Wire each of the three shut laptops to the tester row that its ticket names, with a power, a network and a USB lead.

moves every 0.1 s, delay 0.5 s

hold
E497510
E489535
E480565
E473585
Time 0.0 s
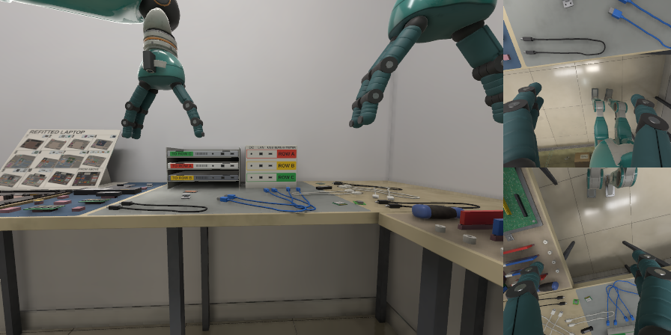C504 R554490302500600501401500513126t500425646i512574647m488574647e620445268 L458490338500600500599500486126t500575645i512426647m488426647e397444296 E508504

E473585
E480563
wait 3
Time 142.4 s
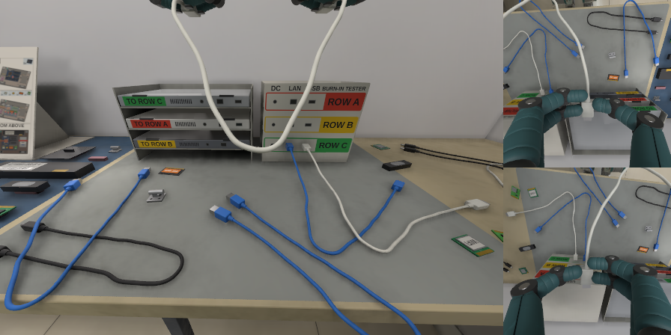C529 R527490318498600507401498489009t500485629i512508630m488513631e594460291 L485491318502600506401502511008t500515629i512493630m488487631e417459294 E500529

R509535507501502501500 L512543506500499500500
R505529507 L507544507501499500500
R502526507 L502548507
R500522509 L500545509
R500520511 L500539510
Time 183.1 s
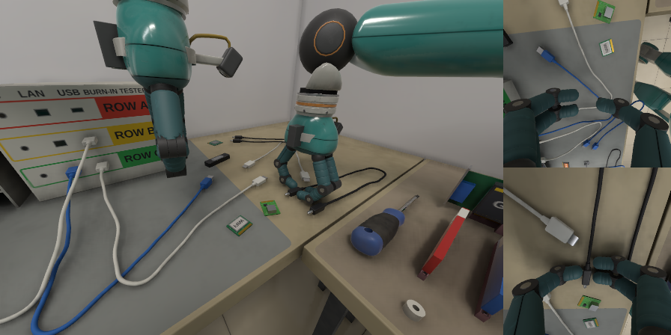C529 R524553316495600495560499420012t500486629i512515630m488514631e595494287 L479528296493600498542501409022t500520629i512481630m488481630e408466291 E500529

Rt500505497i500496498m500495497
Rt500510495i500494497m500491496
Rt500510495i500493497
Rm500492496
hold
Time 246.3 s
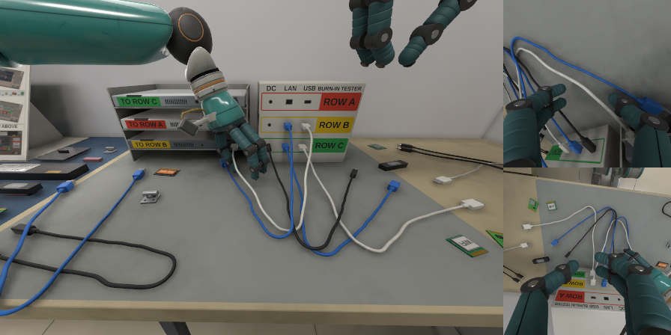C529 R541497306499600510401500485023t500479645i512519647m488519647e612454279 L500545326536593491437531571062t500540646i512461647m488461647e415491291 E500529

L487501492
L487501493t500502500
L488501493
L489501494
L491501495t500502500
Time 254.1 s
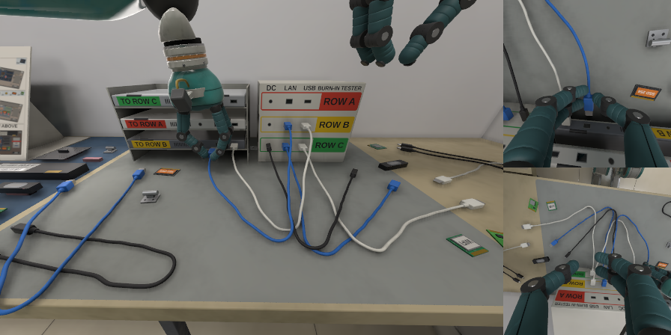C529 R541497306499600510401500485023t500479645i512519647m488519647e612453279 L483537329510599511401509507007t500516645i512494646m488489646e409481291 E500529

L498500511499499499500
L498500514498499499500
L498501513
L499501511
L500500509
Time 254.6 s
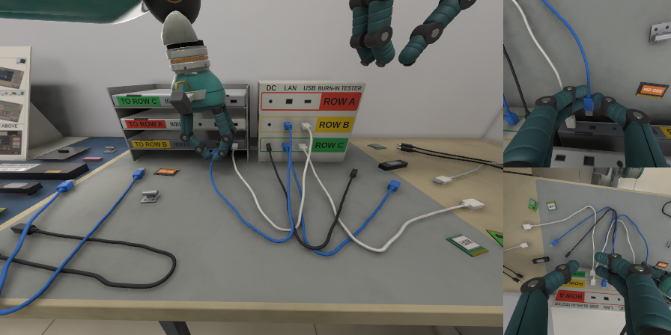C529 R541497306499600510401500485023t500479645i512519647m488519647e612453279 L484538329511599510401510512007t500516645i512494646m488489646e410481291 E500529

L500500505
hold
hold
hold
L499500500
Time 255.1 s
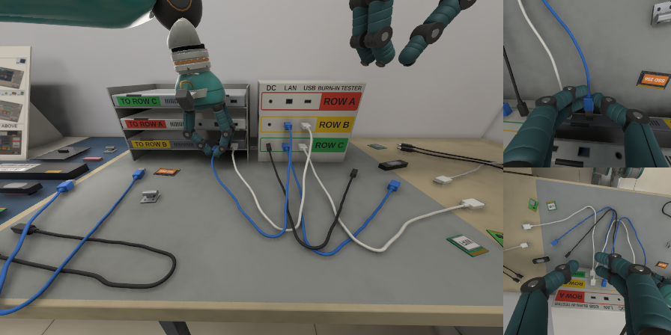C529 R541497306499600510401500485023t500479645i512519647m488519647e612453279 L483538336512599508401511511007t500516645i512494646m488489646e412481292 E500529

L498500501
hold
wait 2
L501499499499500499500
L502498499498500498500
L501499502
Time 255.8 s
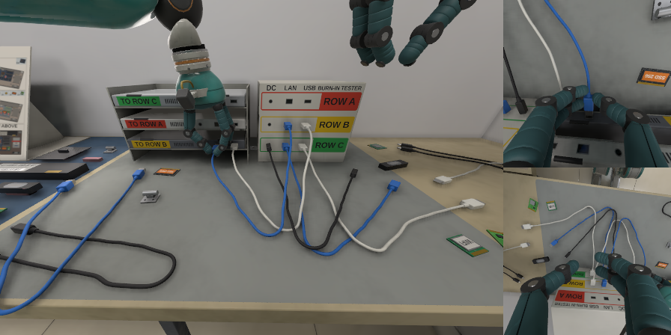C529 R541497306499600509401500485023t500479645i512519647m488519647e612453279 L483538337512599508401511511007t500516645i512494646m488489646e412481292 E500529

L501500504
L501500504
L500499504
L499500504
L500500504
L500500504500500500500t500490497i500508497
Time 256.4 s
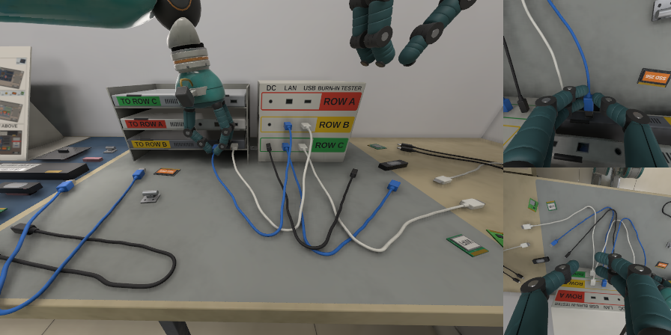C529 R541497306499600509401500485023t500479645i512519647m488519647e612454279 L483537337514599507401513511007t500516645i512494646m488489646e412482292 E500529

Lt500489496i500509496m500508497
Lt500488495i500510495m500509496
hold
Lt500485493i500513494m500512495
Lt500475486i500521489m500520490
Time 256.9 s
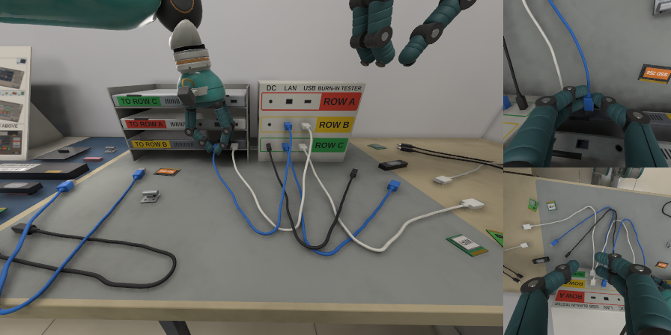C529 R541497306499600510401500485023t500479645i512519647m488519647e612454279 L483537339514599506401513511007t500516645i512494646m488489646e413482293 E500529

Lt500468481i500526485m500525487
L500500504
L500499505i500526485
L500499507
L500499506m500525486
L499499506
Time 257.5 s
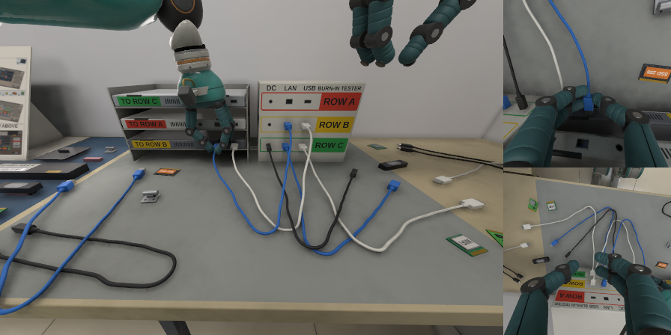C529 R541497306499600510401500485023t500479645i512519647m488519647e612454279 L483537339514599506401513511006t500515645i512494646m488489646e413482293 E500529

hold
hold
L500499506
L500499508
L499499509
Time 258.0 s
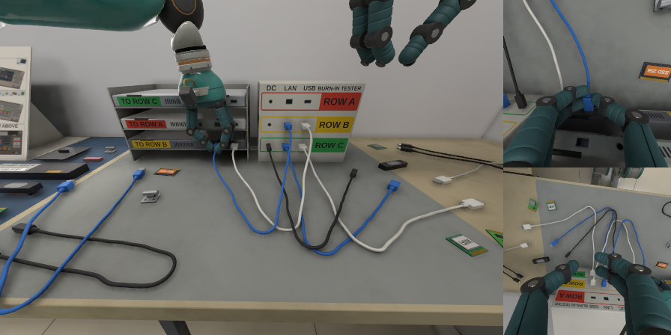C529 R541497306499600510401500485023t500479645i512519647m488519647e612454279 L483538340514599505401513511004t500514644i512495646m488489646e414482293 E500529

R500501501 L499499509
L499499509
hold
hold
L499499509
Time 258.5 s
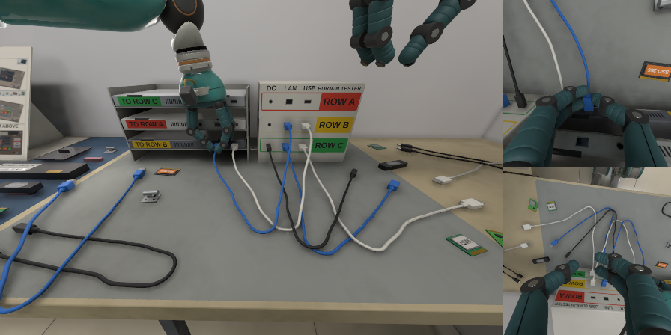C529 R541497306499600510401500485023t500479645i512519647m488519647e612454279 L483538340514599505401513511004t500514644i512495646m488489646e415482293 E500529

L499499509
hold
hold
hold
L499498508
L499497508
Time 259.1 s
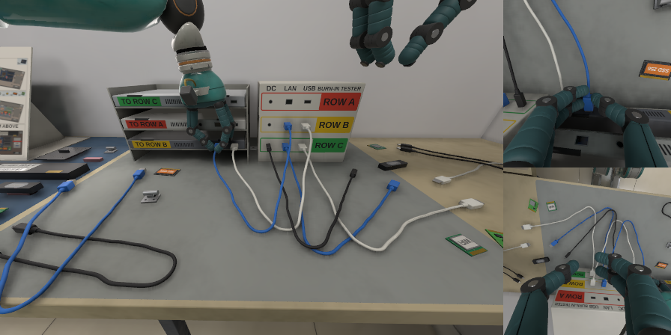C529 R541497306499600510401500485023t500479645i512519647m488519647e612454279 L483538341514599505401513511004t500514644i512495646m488489646e415482293 E500529

hold
L499499507
L499500507
L500500507
L500501507
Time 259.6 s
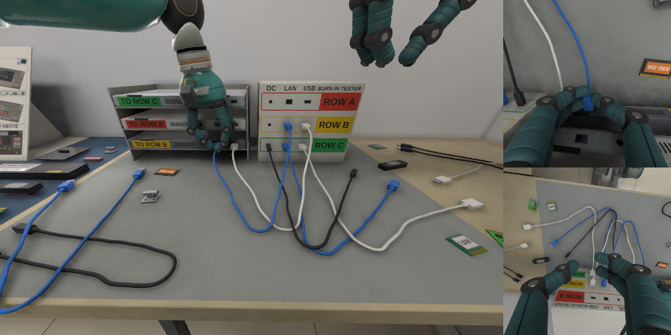C529 R541497306499600510401500485023t500479645i512519647m488519647e612454279 L483538341514599505401513511004t500514644i512495646m488489646e415482294 E500529

L501501507
L501500507
L501499507
L500499507
hold
hold
L500499508
L500499509
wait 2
L500499505t500472483i500522487m500522488
L501499501t500485493i500508495m500511495e498495499
L501499501t500500499i500492500m500497500
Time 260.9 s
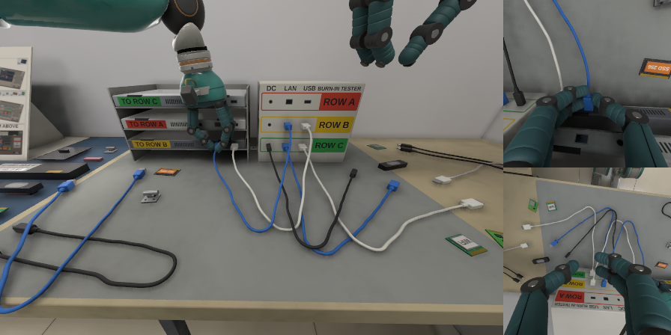C529 R541497306499600510401500485023t500479645i512519647m488519647e612454279 L483538341514599505401513511004t500514644i512495646m488489646e415482294 E500529

Lt500506502i500486501m500492501
Lt500507502i500485501m500491501
L501499500t500506501i500489501m500492500
L499495499t500503500i500496500m500497500
L498488498t500500499
L498483496t500499500i500501500m500501500
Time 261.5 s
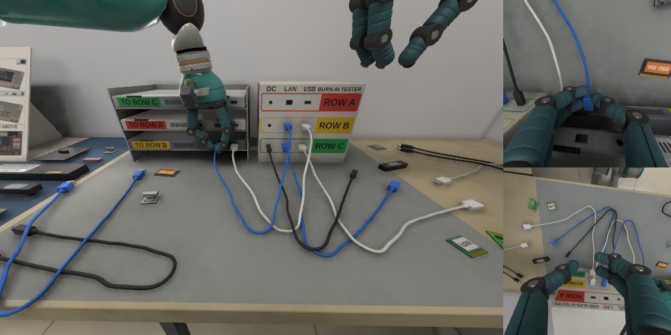C529 R541498305499600509401500485023t500479645i512519647m488519647e612454279 L483538341514599506401513511009t500515644i512492645m488487646e415481293 E500529

L499479493
L500469488
L501460484
L500455478
L497456473500500502500
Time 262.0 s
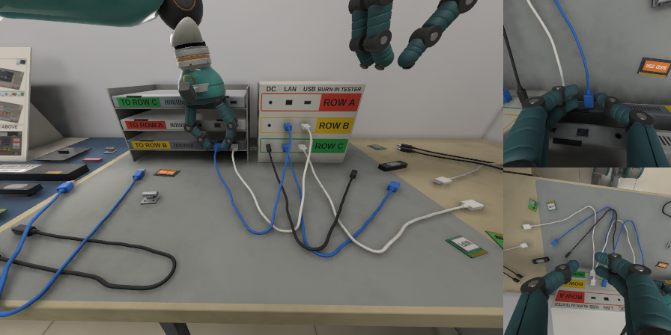C529 R541498305499600509401500485023t500479645i512519647m488519647e612454279 L483535341514599506401513511024t500521646i512480647m488480647e414480293 E500529

L491462466500501503500
L485469460500502505500e482478491
L481474457501503506500e481478489
L481476457501503506500
L484480465500502504500
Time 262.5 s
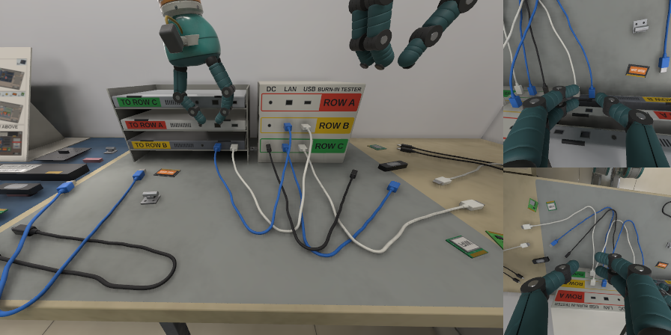C529 R541498305499600509401500485023t500479645i512519647m488519647e612454279 L482518333514599507401513511023t500521646i512481647m488481647e410472292 E500529

L489486475500501503500
L494494488
L498498497
L500500500499500501500
hold
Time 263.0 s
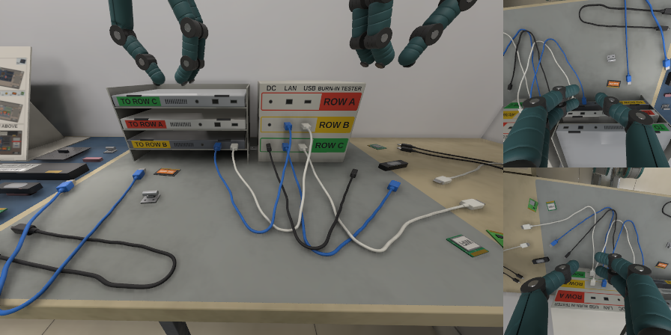C529 R541497306499600509401500485023t500479645i512519647m488519647e612454279 L474501313505599509401504515023t500521646i512481647m488481647e401460287 E500529

hold
hold
Lt500508503i500492503m500492503
Lt500525505i500475505m500475505
Lt500539504i500461503m500461503
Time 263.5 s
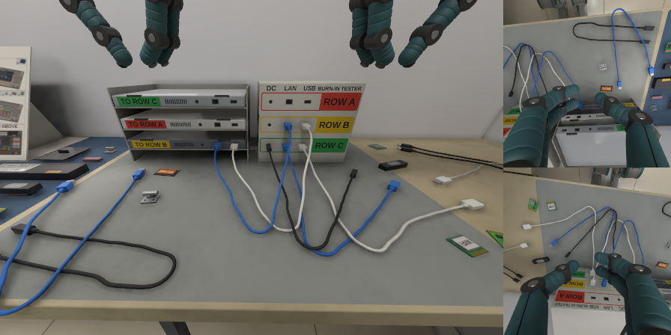C529 R541497306499600509401500485023t500479645i512519647m488519647e612454279 L471497306502600510401500516023t500521646i512481647m488481647e399458285 E500529

Lt500543498i500457498m500457498
Li500466495m500466495
Lt500519494
Lt500509497
hold
hold
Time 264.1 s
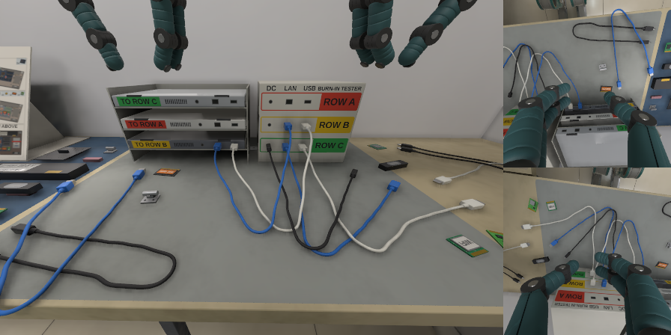C529 R541497306499600509401500485023t500479645i512519647m488519647e612454279 L471497306502600509401500516079t500549651i512453652m488453652e399458285 E500529

Rt500498501i500502501m500502501
Rt500486505i500514504m500514504
Rt500467505i500533504m500533504
Rt500457501i500545500m500545500
Rt500462496i500541496m500541496
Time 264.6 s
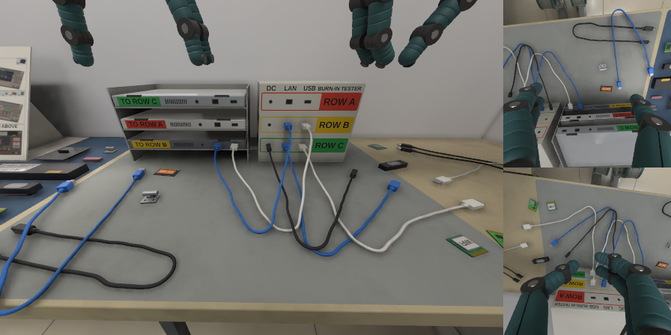C529 R541497306499600509401500485023t500479645i512519647m488519647e612454279 L471497306502600509401500516126t500574646i512427647m488427647e399458285 E500529

Rt500473494i500528495m500527495
Rt500486496i500514497
hold
hold
hold
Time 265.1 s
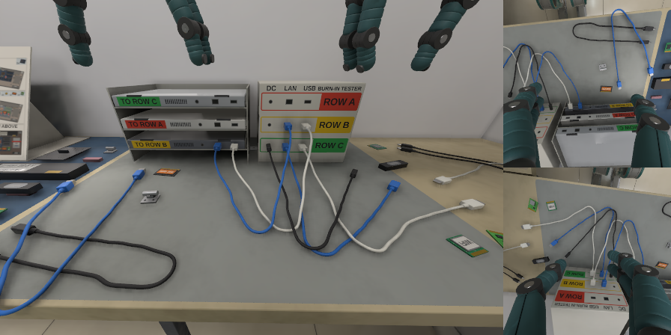C529 R541497306499600509401500485078t500452651i512546651m488547651e612454279 L471497306502600509401500516126t500575645i512426647m488426647e399458285 E500529

B501496498
B503489495
B506481492
B508474490
B509470488
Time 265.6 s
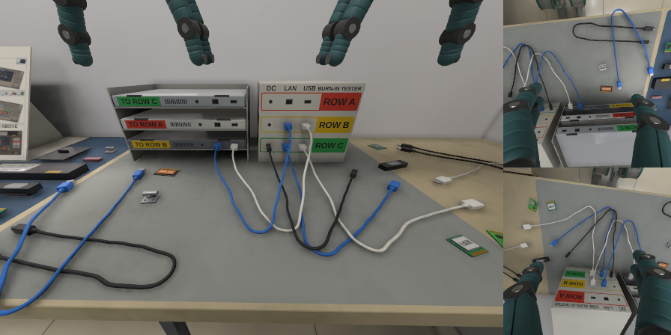C529 R541497306499600509401500485126t500425645i512574647m488573647e612454279 L471497306502600509401500516126t500575645i512426647m488426647e399458285 E500529

B509470488
B508472489
B507477491
B505485493
B502494497
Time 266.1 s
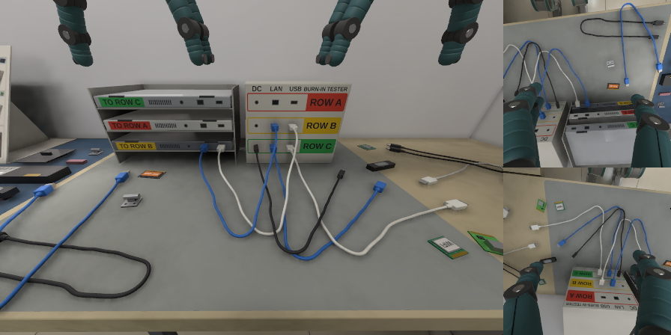C529 R541497305499600510401501485126t500425645i512574647m488573647e612454279 L471497306502600509401500516126t500575645i512426647m488426647e399458285 E500529

hold
hold
hold
hold
hold
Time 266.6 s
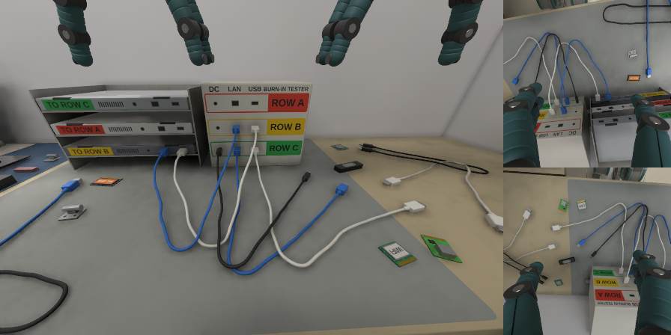C529 R541497306499600509401500485126t500425645i512574647m488573647e611454279 L471497306501600509401500516126t500575645i512426647m488426647e398457285 E500529

hold
hold
R500504500e499508503 L500504500e501507502
R500513501499500500500e498527509 L500513501499500500500e502524508
R500522501498500500500e497544514 L500522501498500500500e504540513
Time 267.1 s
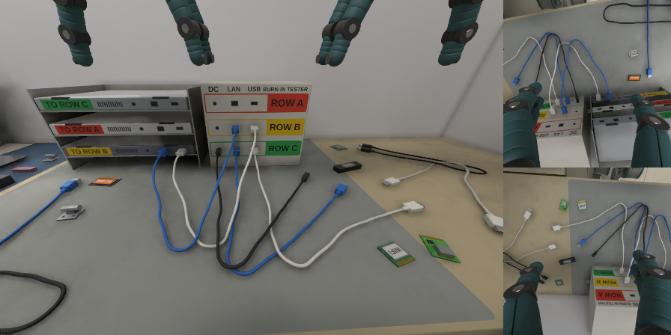C529 R541497306499600509401500485126t500425645i512574647m488573647e612454279 L471497306502600509401500516126t500575645i512426647m488426647e399458285 E500529

R500524501e496549515 L500524500e505545514
R500518500e496541513 L500517500e505537512
R500512499502500500500e496533511 L500512499501500500500e505529510
R500504499e495522508 L500504499502500500500e504518506
R500498500e496508504 Le503506502
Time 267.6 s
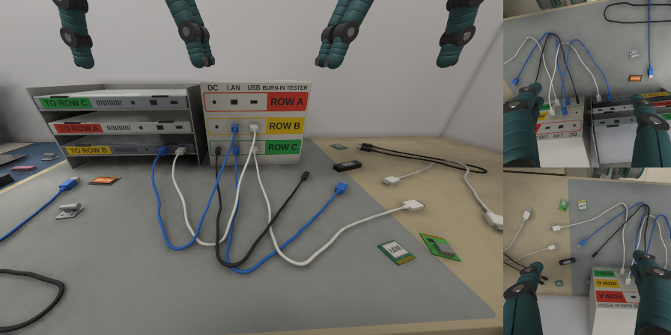C529 R541498306499600509401500485126t500425645i512574647m488573647e612457281 L471498306502600509401500516126t500575645i512426647m488426647e399460287 E500529

L500499500
hold
hold
R513507516500491500500t500502500i500498500m500498500e513492489 Lt500498500i500501500m500501500
R526514532500483500500t500511500i500490500m500490500e523487480 Lt500490500i500510500m500510500
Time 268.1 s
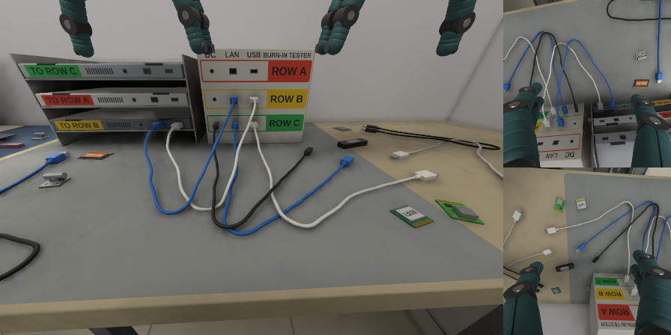C529 R541494307499600509401500485126t500425645i512574647m488573647e610465289 L471494308502600509401500516126t500575645i512426647m488426647e401466294 E500529

R532517539500480500500t500513500i500488500m500488500e520495482 L501500500t500488500i500512500m500512500
R532517539500479500500t500511500i500489500m500489500e513505488 Lt500489500i500511500m500511500
R531517539499479500500t500508500i500490500m500489500 Lt500492499i500510499m500510499
R531516539500479500500t500506500i500490500m500489500 Lt500494500i500511500m500511500
R531516539500479500500t500505500i500490500m500489500 Lt500494500i500511500m500511500
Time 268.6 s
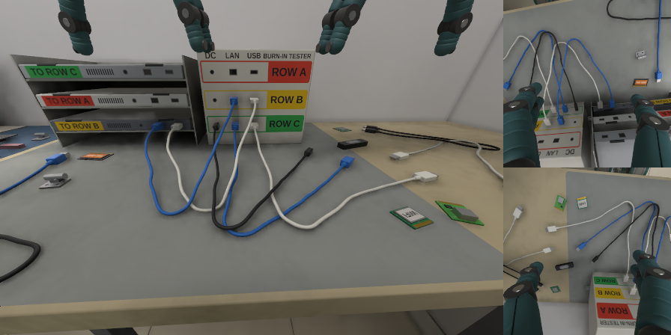C529 R543495310498600509402500480126t500425645i512574647m488573647e612464287 L471494308502600509401500516126t500575645i512426647m488427647e402466294 E500529

R531516539500479499500t500506500i500490500m500489500 Lt500494500i500512500m500512500
R531517539500479499500t500507500i500491500m500496500 Lt500493500i500511497m500511497
R530517539501479500500t500508500i500497500m500495500 Lt500492500i500511492m500511492
R530517538501479500500t500508500i500496500 Lt500492500i500512486m500512486
R530518538501480499500t500505500i500494499m500492499 Lt500491497i500512486m500512486
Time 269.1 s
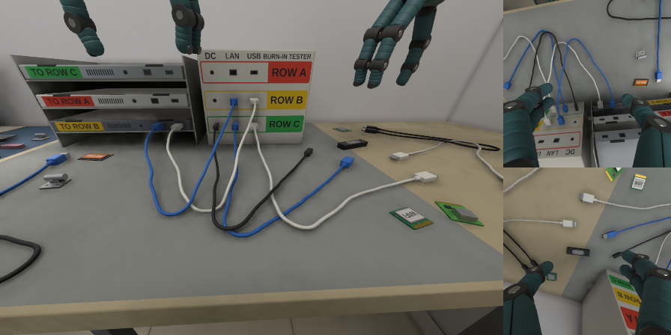C529 R560504331495600507416499446098t500441646i512557647m488556647e619466281 L471494308502600509401500516098t500559645i512444647m488444647e402466294 E500529

R526523535501485499500t500499500i500498500m500499500 Lt500491494i500511491m500511491
R522528530501490499500t500501500 Lt500491490i500511496m500511496
R517526522500494499500t500511499i500491499m500493499 Lt500489487i500506499m500506499
R511520515501497500500t500502500i500501500m500501500 Lt500489489i500505500m500505500
R505511508501499500500t500509499i500494499m500494499 Lt500491493i500504500m500503500
